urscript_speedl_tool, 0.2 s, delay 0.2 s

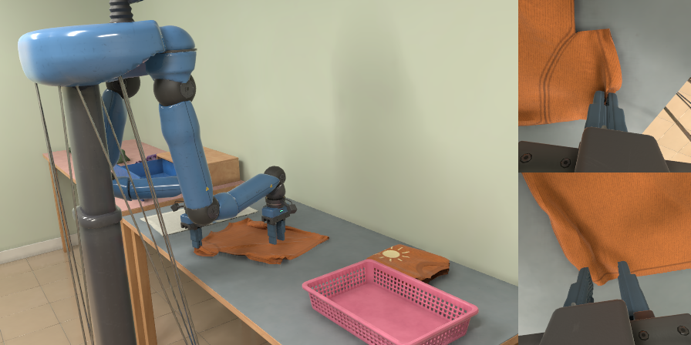R 21 684 1682, -2 100 1, 67 0 74, 33. L -272 723 1769, 0 100 0, -67 0 -74, 3. Base. Camera 759, -2 25 97, 100 6 0

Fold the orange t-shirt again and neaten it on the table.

speedl(in_tool([-0.023, -0.032, 0.015, 0.00, -0.02, 0.00]), a=5) # right
rq_move(166) # right
speedl(in_tool([0.000, 0.000, 0.000, 0.00, 0.00, 0.00]), a=5) # left
rq_move(239) # left
set_base([0.000, 0.000, 0.00])
